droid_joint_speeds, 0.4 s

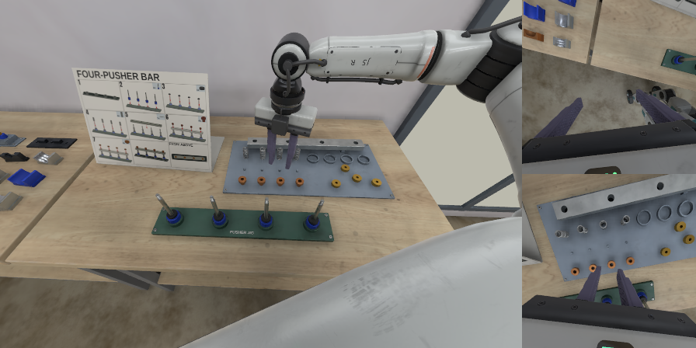R joints 101 43 -101 100 -82 86 -82, 466 -201 103, -1 0 -100, -67 -74 1, 38. L joints -12 118 22 97 118 -94 17, 392 442 257, 0 0 -100, 0 -100 0, 128. Torso joints 383. Base. Head -20 50. Camera 142 -26 480, 60 -22 -77, -34 -94 0

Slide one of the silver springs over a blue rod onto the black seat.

[-0.19, -0.80, 0.08, -1.38, 0.03, 0.05, -0.56, 0.70, 0.00, 0.00, 0.00, 0.00, 0.00, 0.00, 0.00, 0.00, 0.000, 0.000, 0.000, 0.000, 0.00, 0.00]
